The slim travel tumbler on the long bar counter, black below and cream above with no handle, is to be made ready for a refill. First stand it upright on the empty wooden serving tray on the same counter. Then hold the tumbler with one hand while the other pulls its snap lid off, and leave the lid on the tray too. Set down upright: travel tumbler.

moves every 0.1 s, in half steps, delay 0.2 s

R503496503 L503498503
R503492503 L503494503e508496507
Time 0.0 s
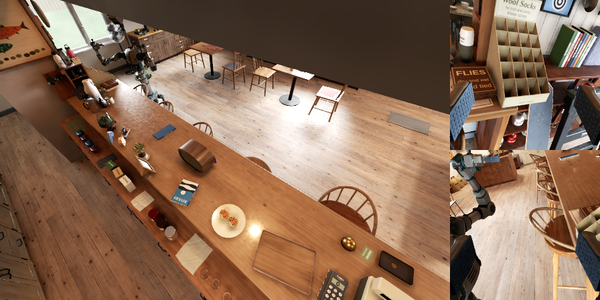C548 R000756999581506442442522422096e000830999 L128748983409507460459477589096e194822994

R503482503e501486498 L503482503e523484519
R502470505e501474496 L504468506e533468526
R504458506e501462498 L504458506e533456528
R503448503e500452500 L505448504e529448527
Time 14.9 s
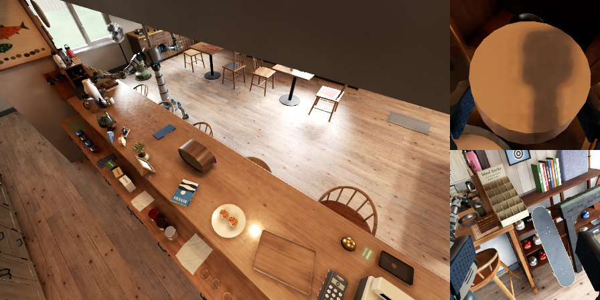C548 R209721999411506456458522588096e266795999 L008813860422561511514500599092e117800893

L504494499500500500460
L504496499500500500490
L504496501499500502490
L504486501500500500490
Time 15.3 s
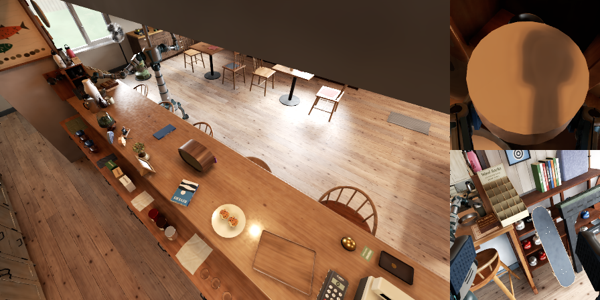C548 R209721999411507456458522588096e266795999 L008813860422561511514500599067e117800893

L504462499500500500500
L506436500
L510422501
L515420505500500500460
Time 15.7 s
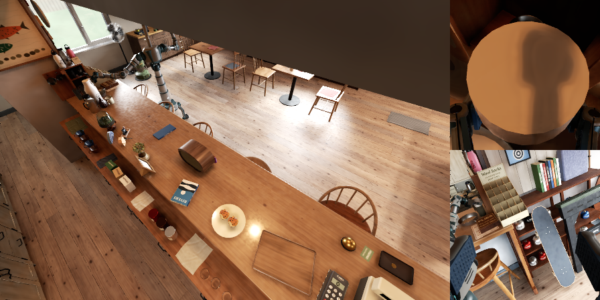C548 R209721999411507456458522588096e266795999 L008810860422561511514500599067e117799892

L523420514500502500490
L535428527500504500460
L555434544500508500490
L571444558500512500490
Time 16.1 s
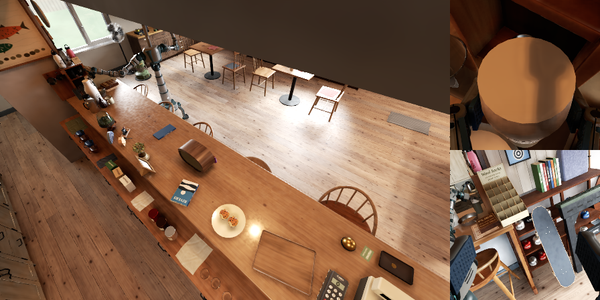C548 R209721999411507456458522588096e266795999 L010795861422561512515500599069e117794891

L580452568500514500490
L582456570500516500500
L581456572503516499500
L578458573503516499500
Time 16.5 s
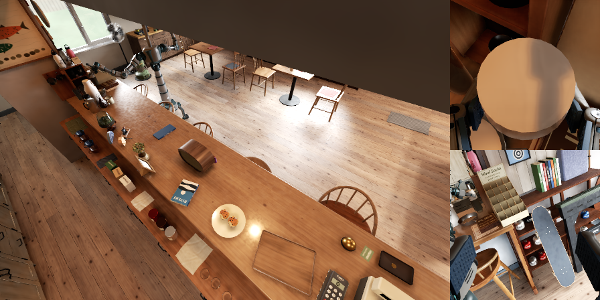C548 R209721999411507456458522588096e266795999 L024783872422561517522501598070e122800890

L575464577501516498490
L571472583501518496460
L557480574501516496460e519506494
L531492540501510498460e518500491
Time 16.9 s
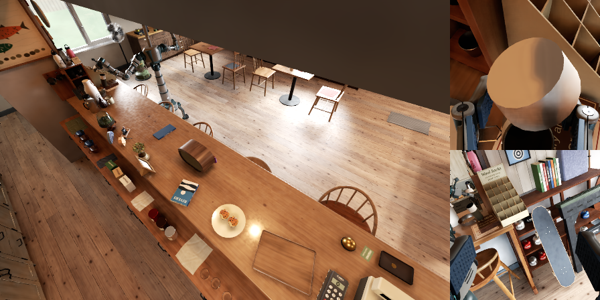C548 R209721999411507456458522588096e266795999 L041774888424561524531501595060e127805890

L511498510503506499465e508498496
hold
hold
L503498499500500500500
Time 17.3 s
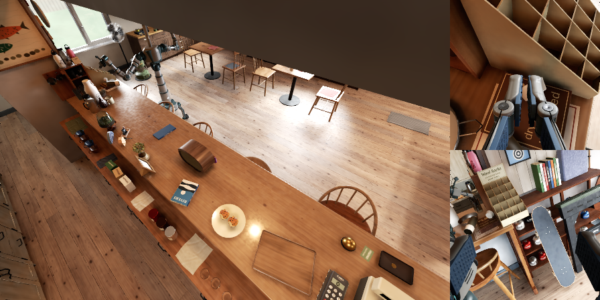C548 R209721999411506456458522588096e266795999 L048772898427561530538501592000e129806889

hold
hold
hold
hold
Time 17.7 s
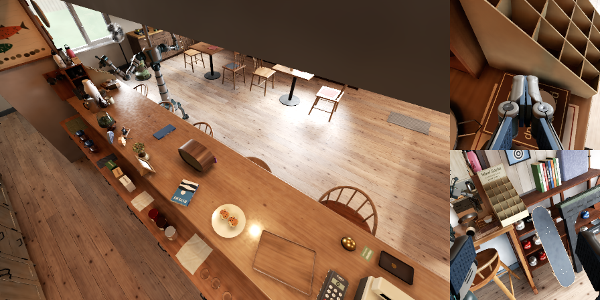C548 R209721999411506456458522588096e266795999 L048772898427562530539500592000e129806889

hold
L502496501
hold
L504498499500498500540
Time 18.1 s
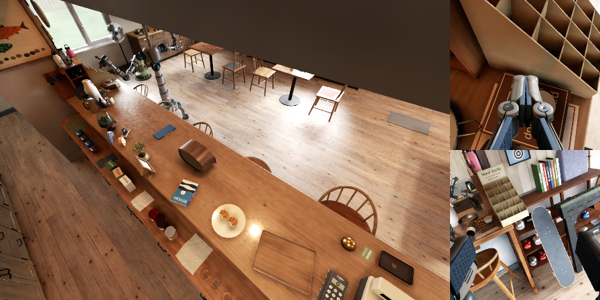C548 R209721999411506456458522588096e266795999 L048772898427562530539500592000e129806889

L510506497501494496540
L516514497501486490540e522500491
L525524496503480486540e537496483
L532532494502474482540e545494479
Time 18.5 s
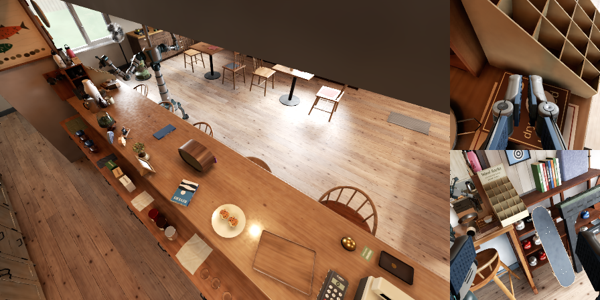C548 R209721999411506456458522588096e266795999 L049773898427562529537499593014e130806889

L536534493503472480533e550488477
L535536495503472478500e550482477
L535536495503470478500e535484484
L535538495503470478500e523498493
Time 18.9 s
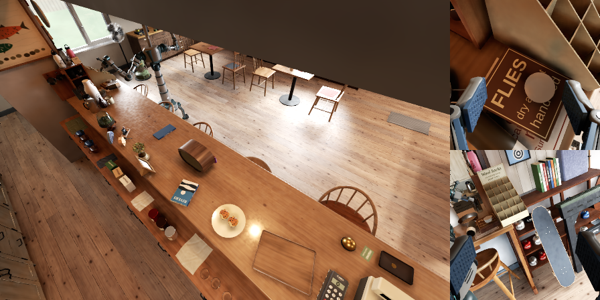C548 R209721999411506456458522588096e266795999 L055780897432571517518494598084e139805885

L535538495503470478500e518500496
L534538495503470478500
L534536493503472478500
L536536493505472479500
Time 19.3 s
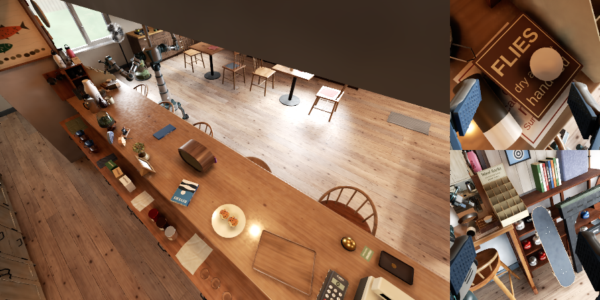C548 R209721999411506456458522588096e266795999 L062789896442581504494490599086e146803882

L535536495503470478500e517492493
L535536495503470478500e524476487
L535536495503470478500e523482489
L535536495503470478500e510488495
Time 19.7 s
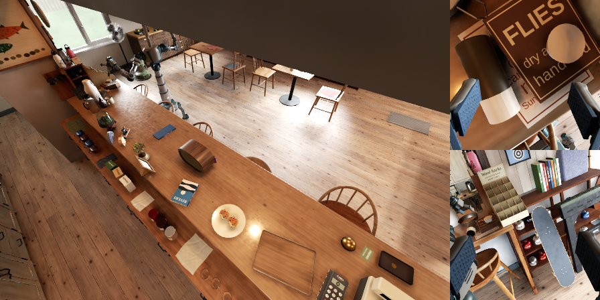C548 R209721999411506456458522588096e266795999 L069797895456590495470490595086e149803881

L535536495503470478500e510496497
L534536495505472479500e512490496
L529530495505476480500e515486493
L525522496503480486500e511482493
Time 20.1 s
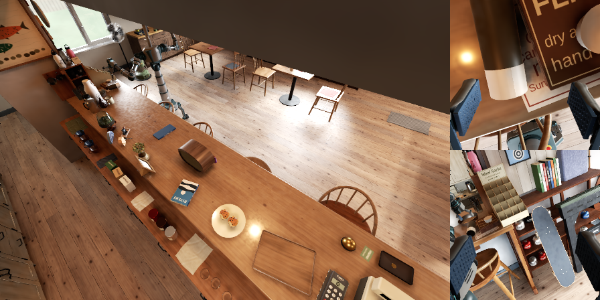C548 R209721999411506456458522588096e266795999 L077806894473596489448495585086e153800880

L517514500501488490500e508488494
L509506499500494494500e503492497
L504502499
hold
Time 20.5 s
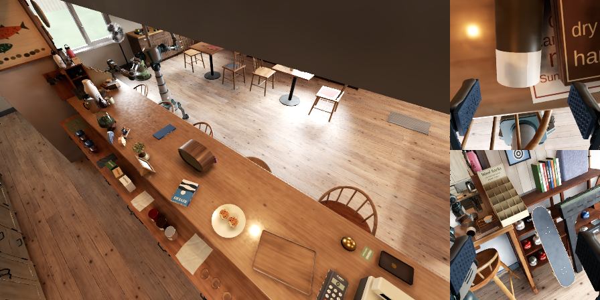C548 R209721999411506456458522588096e266795999 L082812893485598489435499576086e156797878

hold
L500496500
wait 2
L499498497
hold
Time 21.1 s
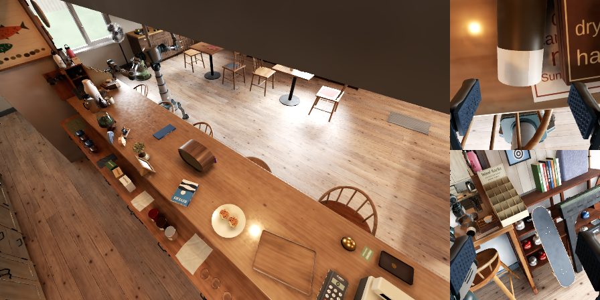C548 R209721999411506456458522588096e266795999 L082812893487598488435500576086e156797878

hold
L500502500
L499518496503498497500
L497538490506498494500
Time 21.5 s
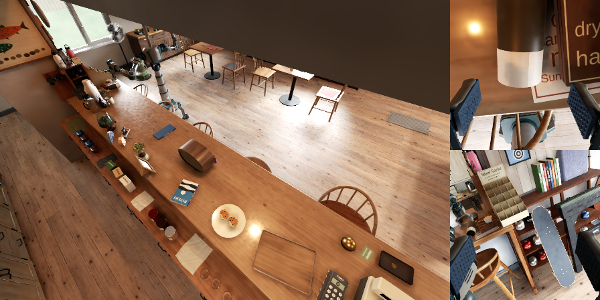C548 R209721999411506456458522588096e266795999 L082812893487598488435500576086e156797878

L494556485510500491500
L495564484510500489500
L498560489510500491500
L498550493506500494500
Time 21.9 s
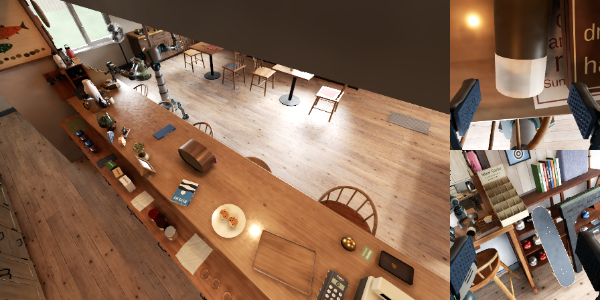C548 R209721999411506456458522588096e266795999 L081821891492599493434500575086e156798879

L501544496504500495500
L503542499503500497500
L503536499503500497500
L503528499503498497500
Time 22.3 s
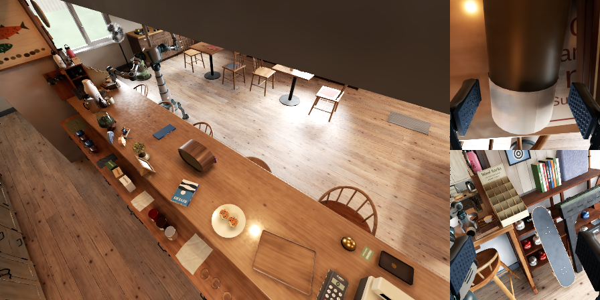C548 R209721999411506456458522588096e266795999 L080833890498600498434500576086e157800880

L502514501
hold
hold
hold
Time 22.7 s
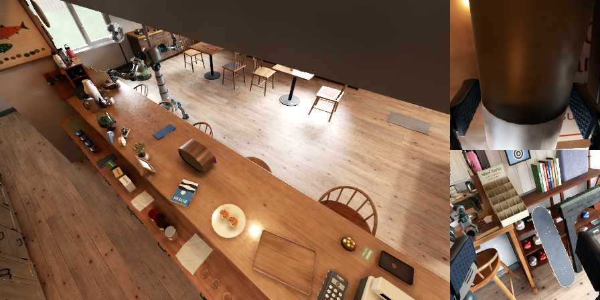C548 R209721999411506456458522588096e266795999 L080840889501600500434500575086e157802880

L500498500
L500498500500502500460
L501498498500502500460
L503498499500500500460
L502496501500500500460
